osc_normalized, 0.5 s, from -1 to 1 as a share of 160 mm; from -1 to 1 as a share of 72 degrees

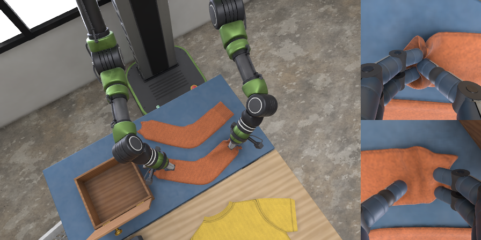R 654 -283 840, 0 0 -100, -62 -78 0, 29, tips 0 -24 145, 12 22 146, -12 22 146. L 715 14 847, 1 -5 -100, 28 -96 5, 0, tips 0 5 146, 12 -7 147, -12 -7 147. Base. Camera 912 -256 1882, -35 12 -93, 47 88 -7

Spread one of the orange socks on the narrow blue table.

[0.001, -0.004, -0.132, 0.000, 0.000, 0.000, 0.45, 0.000, 0.000, 0.000, 0.000, 0.000, 0.000, 0.000, 0.000, 0.000, 0.000, 0.000, 0.000, 0.000, 0.000, 0.000, 1.00, 0.000, 0.000, 0.000, 0.000, 0.000, 0.000, 0.000, 0.000, 0.000, 0.000, 0.000, 0.000]
